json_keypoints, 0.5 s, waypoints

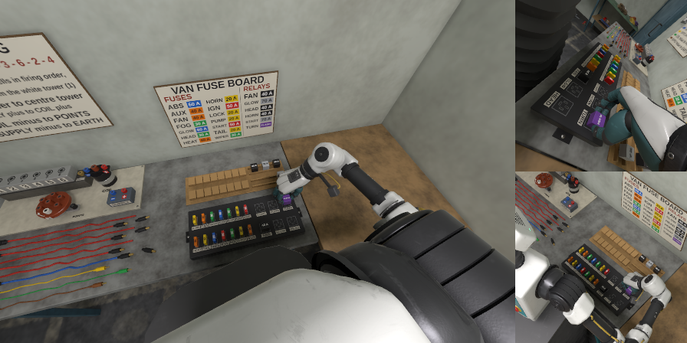R 316 -270 68, 1 1 -100, 21 98 1, 23, tips 15 27 124, 24 65 125, 6 65 125, -10 42 57, -22 41 51. Base. Head -25 55. Camera 54 -35 720, 52 -24 -82, -42 -91 0
{"arm": {"points": [315.3, -271.4, 187.8, 311.8, -291.0, 67.6, 320.9, -249.4, 68.1], "thumb": [15.1, 27.2, 124.0], "index": [24.0, 64.7, 125.2], "middle": [6.3, 65.0, 125.0], "ring": [-10.5, 42.1, 56.6], "little": [-21.7, 41.1, 51.1]}, "base": [0.0, 0.0, 0.000], "head": [-0.437, 0.961]}

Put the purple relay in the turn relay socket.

{"arm": {"points": [314.4, -273.2, 178.8, 312.3, -285.7, 58.6, 318.3, -258.5, 58.9], "thumb": [17.1, 45.7, 118.6], "index": [22.8, 56.2, 122.4], "middle": [5.5, 56.6, 121.3], "ring": [-10.7, 42.3, 56.5], "little": [-21.0, 40.4, 51.6]}, "base": [-0.1, 0.2, 0.000]}
